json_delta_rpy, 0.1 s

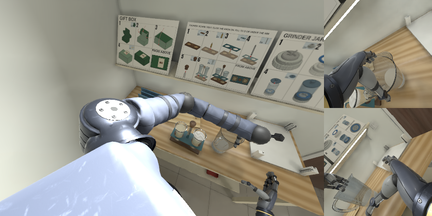R 543 -132 131, 38 92 0, 92 -38 1, 96, tips 15 -36 106, 21 130 107, 4 130 108, -13 131 104, -31 125 84. L 595 69 195, 1 -1 -100, -71 -70 0, 96, tips 16 26 117, 22 -113 120, 4 -110 124, -12 -106 121, -28 -103 103. Base. Head 55 50. Camera 94 63 776, 37 53 -76, 82 -57 0

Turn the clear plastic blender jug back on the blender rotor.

{"left": {"position": {"x": 0.3, "y": 1.0, "z": 0.0}, "rotation": {"roll": 0.0, "pitch": -0.1, "yaw": 3.8}}}
